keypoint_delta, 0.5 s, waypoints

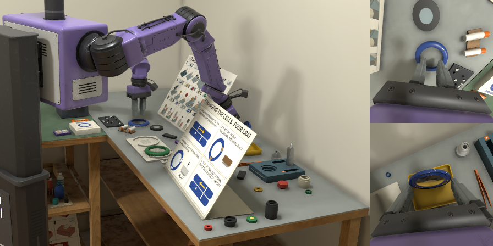R 234 670 1946, 54 84 11, 20 0 -98, 90. L -169 693 2220, 0 100 0, -78 0 -62, 27. Base. Camera 742, 1 31 95, 100 -4 0

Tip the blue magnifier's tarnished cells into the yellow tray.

R477528495550457500546456519 L500500500501500500501500500 B500500500
